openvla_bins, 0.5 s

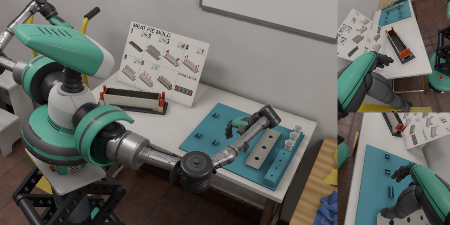R 257 111 1454, -2 77 64, -54 -54 64, 73, tips 15 3 125, 24 90 125, 7 91 126, -10 40 66, -21 39 59. L -472 -293 1743, -7 90 43, -98 -15 15, 96, tips 15 12 123, 21 -106 124, 4 -106 125, -13 -107 122, -28 -104 102. Base. Camera 1105, 2 -78 -63

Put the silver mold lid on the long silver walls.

156 152 109 128 105 108 194 128 128 128 128 128 128 128 128 128 128 128 128 128 128 128 128 128 128 128 128 128 255 128 128 128 128 128 128 128 128 128 128 128 128 128 128 128 128 128 128
